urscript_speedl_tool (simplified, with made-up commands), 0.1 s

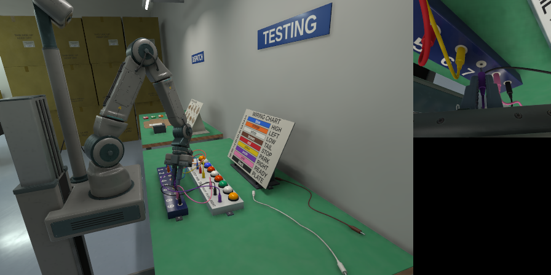R -156 439 846, -16 87 -46, 94 0 -34, 10. Base. Camera 514, -2 28 96, 100 6 0

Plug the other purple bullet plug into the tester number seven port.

speedl(in_tool([0.017, 0.000, 0.036, 0.00, 0.00, 0.00]), a=5)
rq_move(254)
set_base([0.000, 0.000, 0.00])
